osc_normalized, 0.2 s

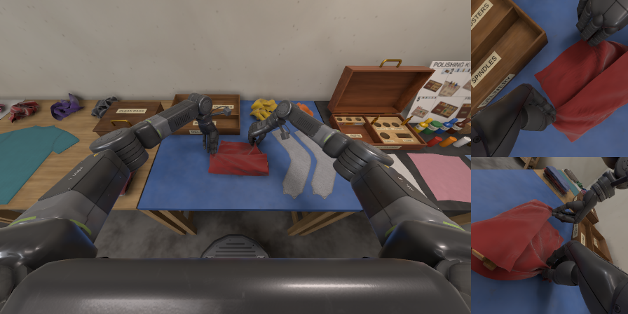R 565 -99 33, 8 0 -100, 1 100 0, 0, tips 17 44 125, 21 57 125, 3 50 127, -12 47 122, -27 48 110. L 508 101 48, -68 1 -73, -72 18 67, 0, tips 14 -42 125, 20 -51 126, 4 -49 125, -12 -47 122, -28 -49 109. Base. Head 0 54. Camera 69 0 623, 57 0 -82, 0 -100 0

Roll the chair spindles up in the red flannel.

[0.000, 0.000, 0.000, 0.000, 0.000, 0.000, 1.00, 0.000, 0.000, 0.000, 0.000, 0.000, 0.000, 0.000, 0.000, 0.000, 0.000, 0.000, 0.000, 0.000, 0.000, 0.000, 0.003, 0.002, -0.032, 0.000, 0.057, 0.001, 1.00, 0.000, 0.000, 0.000, 0.000, 0.000, 0.000, 0.000, 0.000, 0.000, 0.000, 0.000, 0.000, 0.000, 0.000, 0.000, 0.000, 0.000, 0.000, 0.000, 0.000]
